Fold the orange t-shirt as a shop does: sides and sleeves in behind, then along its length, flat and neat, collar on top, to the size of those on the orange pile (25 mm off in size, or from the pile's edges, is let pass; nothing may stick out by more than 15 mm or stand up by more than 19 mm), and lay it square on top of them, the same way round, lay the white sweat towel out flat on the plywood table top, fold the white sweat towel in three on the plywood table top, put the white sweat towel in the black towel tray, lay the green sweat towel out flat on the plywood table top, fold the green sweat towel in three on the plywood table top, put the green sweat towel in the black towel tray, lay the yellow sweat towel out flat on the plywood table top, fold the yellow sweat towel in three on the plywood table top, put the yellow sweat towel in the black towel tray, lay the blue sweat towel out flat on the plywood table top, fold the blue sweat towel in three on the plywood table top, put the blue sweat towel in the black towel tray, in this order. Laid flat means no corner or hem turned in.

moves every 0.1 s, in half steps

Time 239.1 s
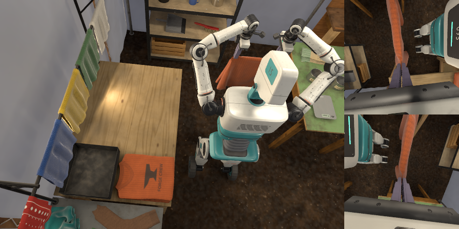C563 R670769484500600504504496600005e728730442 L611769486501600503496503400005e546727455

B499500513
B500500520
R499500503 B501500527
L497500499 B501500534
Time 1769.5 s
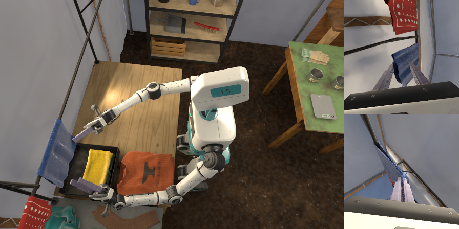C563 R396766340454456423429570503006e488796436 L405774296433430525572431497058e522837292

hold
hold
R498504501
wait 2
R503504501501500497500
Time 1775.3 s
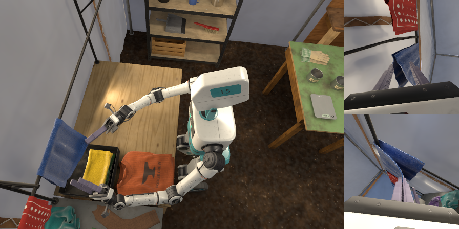C563 R413762338441475423459591501003e493817441 L405774296433430525572431497058e522837292

hold
hold
hold
hold
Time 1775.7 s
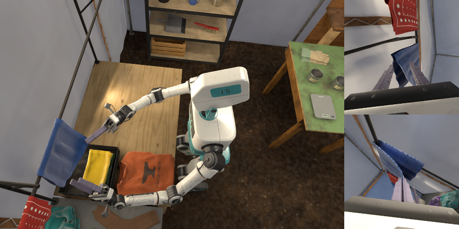C563 R413762338441475423459591501003e493817441 L405774296433430525572431497058e522837292

hold
hold
hold
hold
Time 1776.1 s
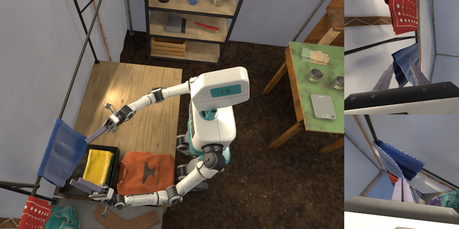C563 R413762338441475423459591501003e493817441 L405774296433430525572431497058e522837292

hold
hold
hold
hold
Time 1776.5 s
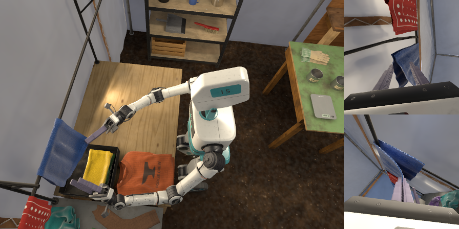C563 R413762338441475423459591501003e493817441 L405774296433430525572431497058e522837292

hold
hold
hold
hold
hold
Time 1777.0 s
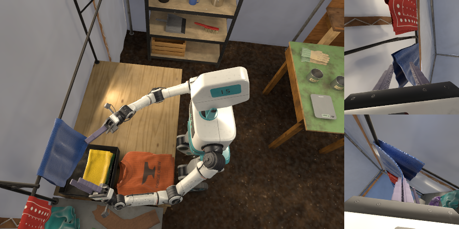C563 R413762338441475423459591501003e493817441 L405774296433430525572431497058e522837292

R506496500500500494500 L496496501
R514494503500500489500 L494494502
R519490503501500487500 L493492503
R521490504501502487500 L490492506
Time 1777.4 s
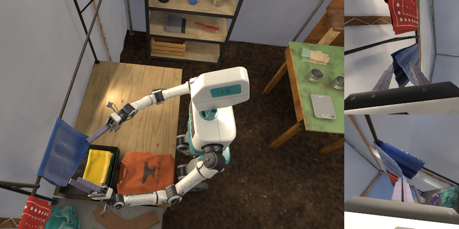C563 R416760338439479423466594502003e494818439 L403773297434430525572431497058e521836292

R521490504498502486500 L490490506
R522490506498500486500 L491490506
R519490505499500487500 L491492504
R517492504500500489500 L491494504
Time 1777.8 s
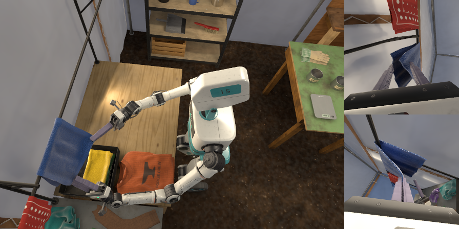C563 R421758340437485424475597501003e495820436 L401771298433430525572431497058e519834293

hold
hold
hold
hold
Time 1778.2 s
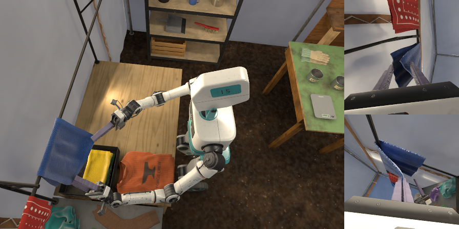C563 R421758340437486424476597501003e495820436 L401771298433430525572431497058e518834293

hold
hold
hold
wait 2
L504488500502500499500
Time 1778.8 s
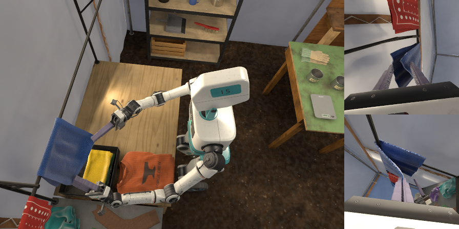C563 R421758340437486424476597501003e495820436 L401771298433430525572431497058e518834293

L510478503502500499497
L512474502
L512478502500500500486
R500500500 L507486501
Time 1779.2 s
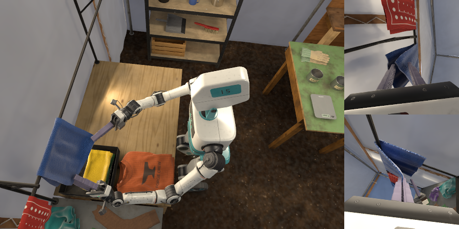C563 R421758340437486424476597501003e495820436 L403766299433430525572431497044e520834292

L505496502
L503500501
hold
L500498500500500500486
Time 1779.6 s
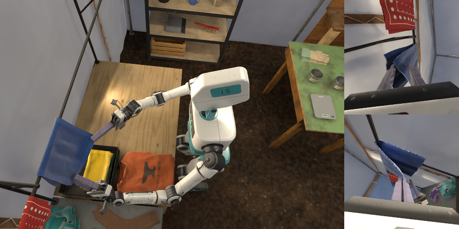C563 R421758340437486424476597501003e495820436 L404765299433430525572430497044e520834291

hold
L500500500
L500502500500500500490
L500502500500500500490
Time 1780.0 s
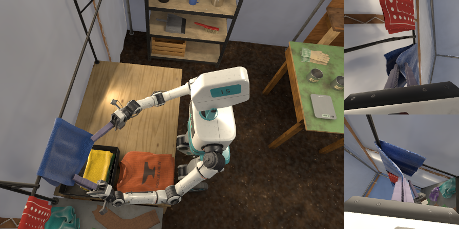C563 R421758340437486424476597501003e495820436 L404765299433430525572430497020e520834291

L500502500500500500495
hold
hold
hold
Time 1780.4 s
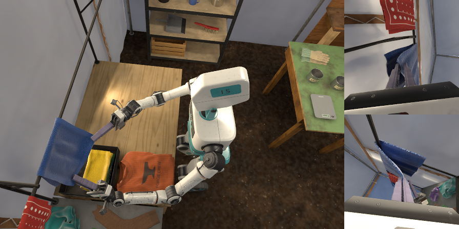C563 R421758340437486424476597501003e495820436 L404765299433430525572430497015e520834291

L500500500500500500492
hold
L500502500500500500495
hold
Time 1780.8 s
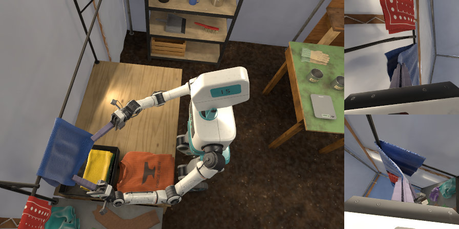C563 R421758340437486424476597501003e495820436 L404765299433430525572430497003e520834291

L500502500
hold
hold
hold
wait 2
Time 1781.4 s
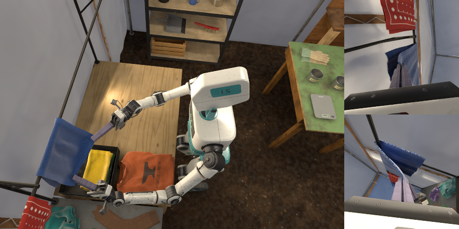C563 R421758340437486424476597501003e495820436 L404766299433430525572430497003e520835291

Le499504507
Le493508520
Le491512532
Le489512537
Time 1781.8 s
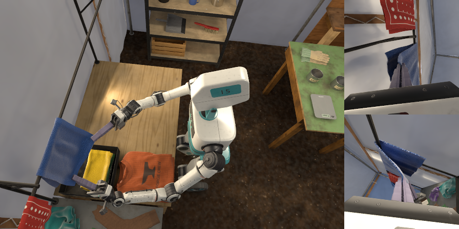C563 R421758340437486424476597501003e495820436 L404766299433430525572430497003e519836295

Le487510538
Le488508539
Le486506540
Le485502543
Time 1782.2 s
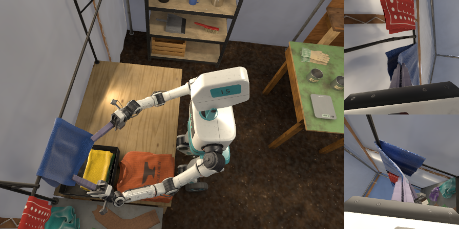C563 R421758340437486424476597501003e495820436 L404766299433430525572430497003e517838303

Le483500544
L502500499499500498500e488500535
R503500501499500498500 L507496497499502492500e503506503
R504498500500502496500 L514490497497504488500
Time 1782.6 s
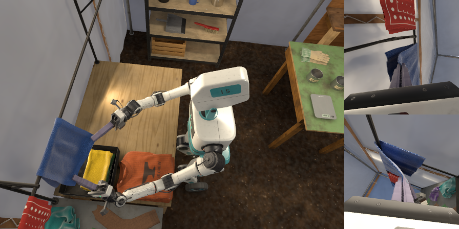C563 R421758340437486424477597501003e495820436 L405765298431433526569428496003e515838309

R504498500 L517490495498504484500
R504498500499502496500 L519488494497504482500
R504498500499502496500 L520488496496504480500
R504498500500504496500 L522488495495506478500
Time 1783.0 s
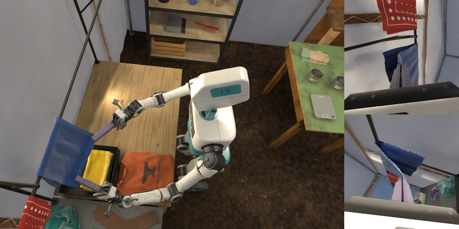C563 R422757340435487425479598501003e495820434 L409762297423444529558419497003e522840296

R507496501500502496500 L525488497497506475500
R507498501500500496500 L527488498496506474500
R507498501500500496500 L529486501496504474500
R507498501500498496500 L529486501498502473500e569394382
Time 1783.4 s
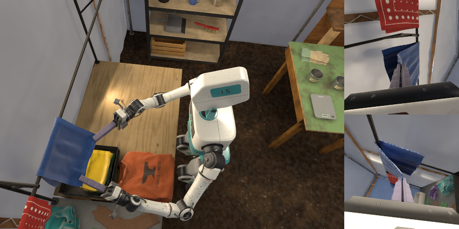C563 R424757340434489425482598502003e495820433 L415760297415460533542409498003e535828272

R507498501499498496500 L530488501498502473500e570374396
R506498504499498496500 L532490498497502471500e568366417
R507498501500498496500 L534490493499502470500e554398448
R510496503500498494500 L534488493500502468500e537440474
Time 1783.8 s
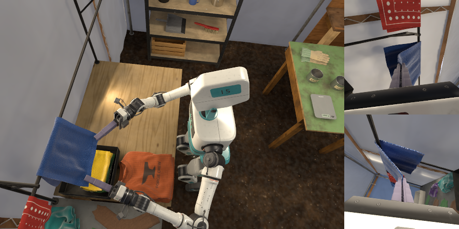C563 R426756341435491424485599501003e495820433 L422757297409479535522403499003e549803254

R514494503498500486500 L534490499497502467500e524460486
R520494503499502477500 L533488502497502467500e513464490
R529488503500502472500e489472489 L533488502498502468500e502472495
R533484502499504470500e482458499 L534486504498502468500
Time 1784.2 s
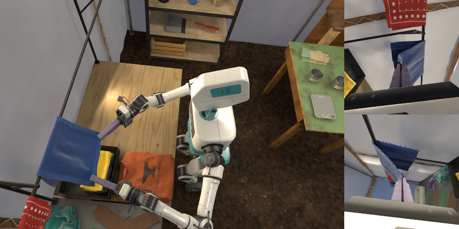C563 R431754341434501425502600500003e494816431 L429754297407501536499400501003e552795252

R534482504501504470500e478446505 L530484505499502470500
R532480504501504470500e479440506 L527480504499502470500
R527476504499504470500e481434506 L526478505499500470500
R523474504500504472500e484432504 L526474505499500470500
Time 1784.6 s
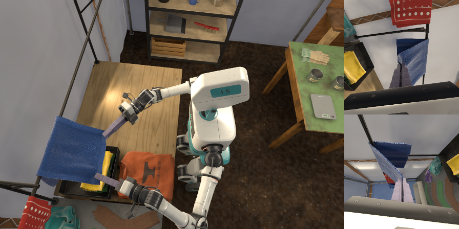C563 R437750342433514427521598499003e490804432 L435750298409519536480402501003e545791253

R522474506500504474500e490434496 L524474505500500472500
R522474506500502474500e492434497 L522476506498500475500
R521474504501502476500e494438502 L521476504499500477500
R521474504501504480500e497442499 L519476505498500479500e479476513
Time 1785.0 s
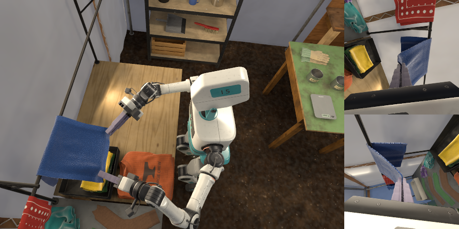C563 R442743343435528429541591499003e488790432 L440743299415537537460408502003e535783258

R519474505501504482500 L519476505499498481500e470460521
R519478503500502483500 L517478504499498481500
R514480503500502485500 L514480503498500484500
R512480504501502487500e504462499 L512482504499500487500
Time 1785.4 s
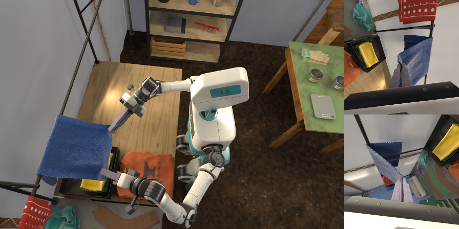C563 R446739344438536430551586498003e489780430 L444739300420548536449414503003e529775262

R509486501e501472504 L509488501501500491500
Re500490504
R498502501499500498500
hold
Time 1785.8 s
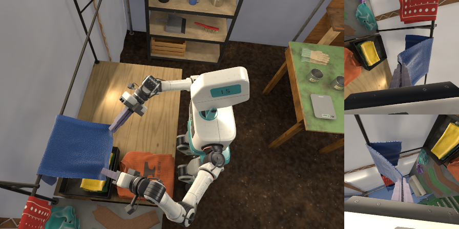C563 R446738344438537431553585498003e489777430 L445738300421550536447415502003e528772263

hold
hold
hold
hold
